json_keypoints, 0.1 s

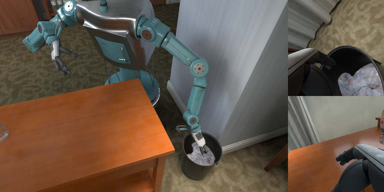R 494 -15 806, -20 76 -62, 97 22 -5, 96, tips 15 -12 123, 21 106 124, 4 106 125. L 321 630 314, -29 -1 -96, -49 -86 16, 82, tips 2 -9 123, 21 -106 124, 4 -107 125. Camera 1046 625 1401, -63 -31 -72, -45 90 1
{"right": {"points": [518.0, -106.0, 880.0, 437.0, -27.6, 808.9, 550.0, -2.0, 803.1], "thumb": [15.0, -12.0, 123.1], "index": [21.2, 105.6, 124.3], "middle": [4.0, 106.3, 125.3]}, "left": {"points": [356.1, 632.1, 429.0, 295.8, 586.6, 322.7, 345.8, 674.2, 306.0], "thumb": [2.2, -8.9, 123.0], "index": [21.2, -105.8, 124.2], "middle": [3.9, -106.6, 125.3]}}

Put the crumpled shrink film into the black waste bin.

{"right": {"points": [517.9, -106.0, 880.2, 437.0, -27.6, 809.0, 550.0, -2.0, 803.2]}, "left": {"points": [359.0, 636.4, 472.0, 298.4, 590.0, 366.1, 348.5, 677.7, 348.6], "thumb": [2.2, -8.8, 123.0], "index": [21.6, -106.2, 123.9], "middle": [4.0, -106.7, 125.3]}}
